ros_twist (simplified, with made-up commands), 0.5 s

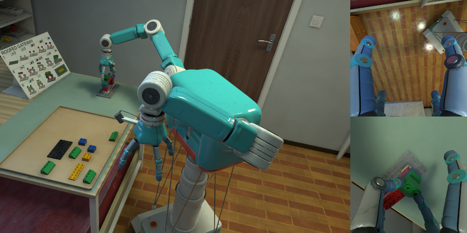R 262 -718 907, -1 0 -100, 80 -59 -1, 25, tips 0 -18 122, 76 0 121, 0 20 122, -75 0 122. L 451 314 1179, 0 0 -100, 1 -100 0, 126, tips 0 73 123, 73 0 123, 0 -73 123, -73 0 123. Base. Camera 709 817 1702, -45 -70 -55, -88 46 14

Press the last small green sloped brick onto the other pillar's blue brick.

right_twist: {linear: {x: -0.118, y: -0.191, z: -0.013}, angular: {x: 0.00, y: 0.00, z: 0.00}}
right_gripper: {position: 0.010}
right_thumb: {thumb_x: 0.000, thumb_y: 0.000, thumb_z: 0.000}
right_index: {index_x: 0.000, index_y: 0.000, index_z: 0.000}
right_middle: {middle_x: 0.000, middle_y: 0.000, middle_z: 0.000}
right_ring: {ring_x: 0.000, ring_y: 0.000, ring_z: 0.000}
left_twist: {linear: {x: 0.000, y: 0.000, z: 0.000}, angular: {x: 0.00, y: 0.00, z: 0.00}}
left_gripper: {position: 0.126}
left_thumb: {thumb_x: 0.000, thumb_y: 0.000, thumb_z: 0.000}
left_index: {index_x: 0.000, index_y: 0.000, index_z: 0.000}
left_middle: {middle_x: 0.000, middle_y: 0.000, middle_z: 0.000}
left_ring: {ring_x: 0.000, ring_y: 0.000, ring_z: 0.000}
cmd_vel: {linear: {x: 0.000, y: 0.000}, angular: {z: 0.000}}
